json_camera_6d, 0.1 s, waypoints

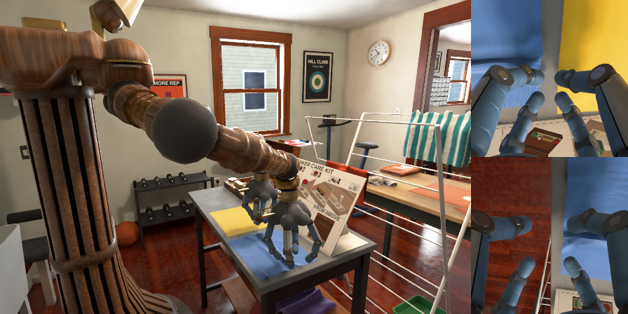R 180 307 762, 9 99 7, 36 -10 93, 69, tips 0 -45 179, 45 0 179, 0 44 179, -45 0 179. L 100 252 1010, -1 94 33, -94 -12 33, 27, tips 0 23 178, 23 0 179, 0 -24 179, -24 0 179. Base. Camera 539, -3 -97 -22
{"right": {"position": [0.180, 0.307, 0.762], "rotation": [-0.927, 0.062, 0.369, 0.362, -0.101, 0.927], "gripper": 0.069, "thumb": [0.000, -0.045, 0.179], "index": [0.045, 0.000, 0.179], "middle": [0.000, 0.044, 0.179], "ring": [-0.045, 0.000, 0.179]}, "left": {"position": [0.100, 0.252, 1.010], "rotation": [-0.353, 0.310, -0.883, -0.936, -0.123, 0.331], "gripper": 0.027, "thumb": [0.000, 0.023, 0.178], "index": [0.023, 0.000, 0.179], "middle": [0.000, -0.024, 0.179], "ring": [-0.024, 0.000, 0.179]}, "base": [0.000, 0.000, 0.000]}

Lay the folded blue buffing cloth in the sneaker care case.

{"right": {"position": [0.182, 0.307, 0.762], "rotation": [-0.928, 0.058, 0.369, 0.362, -0.108, 0.926], "gripper": 0.069, "thumb": [0.000, -0.044, 0.179], "index": [0.045, 0.000, 0.179], "middle": [0.000, 0.044, 0.178], "ring": [-0.045, 0.000, 0.179]}, "left": {"position": [0.068, 0.253, 1.011], "rotation": [-0.354, 0.336, -0.873, -0.935, -0.158, 0.318], "gripper": 0.028, "thumb": [0.000, 0.024, 0.179], "index": [0.024, 0.000, 0.179], "middle": [-0.001, -0.024, 0.179], "ring": [-0.024, 0.000, 0.179]}, "base": [0.000, 0.000, 0.000]}
